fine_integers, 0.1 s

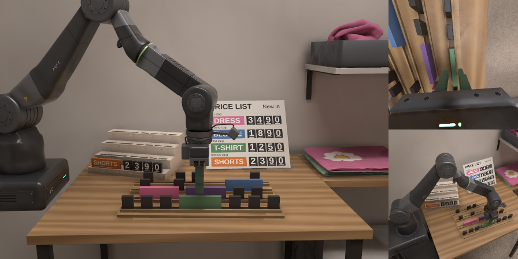R 607 -216 875, 0 1 -100, -6 -100 -1, 24. Base. Camera 572 -1167 1225, 2 98 -20, 100 -3 -1
60687,-21572,87484,-31349,920,67,2374,0,0,0

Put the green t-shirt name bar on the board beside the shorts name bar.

60753,-21798,86905,-31375,859,24,2374,-11,6,-4
